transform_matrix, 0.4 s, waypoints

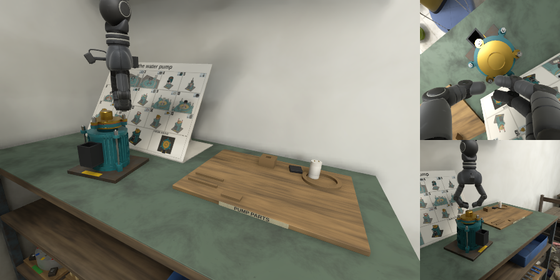R 698 -109 185, 0 0 -100, 79 61 0, 14, tips 0 -19 158, 15 17 160, -15 17 160. Base. Camera 141 -498 303, 93 20 -30, 22 -97 4
matrix: -0.610 0.792 -0.003 0.698 0.792 0.610 -0.004 -0.109 -0.001 -0.005 -1.000 0.185; gripper: 0.014; thumb: 0.000 -0.019 0.158; index: 0.015 0.017 0.160; middle: -0.015 0.017 0.160
base: 0.000 0.000 0.000

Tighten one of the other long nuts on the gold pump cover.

matrix: -0.591 0.807 -0.003 0.700 0.807 0.591 -0.002 -0.111 0.001 -0.004 -1.000 0.181; index: 0.015 0.018 0.160
